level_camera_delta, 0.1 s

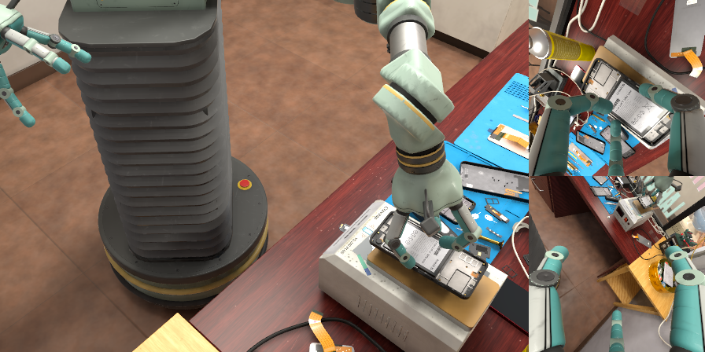R -327 510 680, 74 62 -25, -24 -11 -96, 142, tips 0 -82 147, 71 41 147, -71 41 147. L 248 629 448, 29 93 -23, -90 19 -39, 52, tips 0 44 147, 13 -8 127, -36 -23 145. Camera 822, 0 73 68, 100 0 0

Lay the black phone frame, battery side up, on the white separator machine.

R500500500 L507516496499506500485t500483496i500500500m513518494
